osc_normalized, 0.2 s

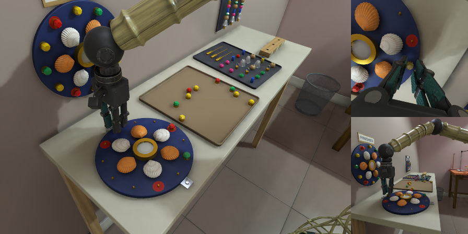R 930 25 48, 0 0 -100, 97 -25 0, 21. Base. Camera 631 418 523, 21 -70 -69, -93 -35 6

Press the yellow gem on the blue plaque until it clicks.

[0.000, 0.000, 0.000, 0.000, 0.000, 0.000, 0.60, 0.000, 0.000, 0.000]
